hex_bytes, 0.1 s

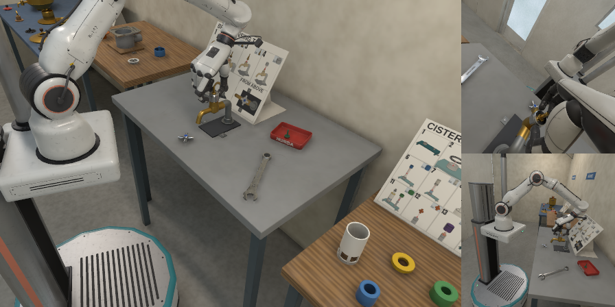R -44 601 1066, -3 100 -1, -65 -2 -76, 26, tips 24 34 155, 24 99 157, 8 62 105, -14 57 93, -31 56 83. Base. Camera 1570, 2 62 78, 100 -4 0

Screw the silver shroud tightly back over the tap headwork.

8108077FD80781357BD018008008008008008008008008008008008008057FC80C800800800
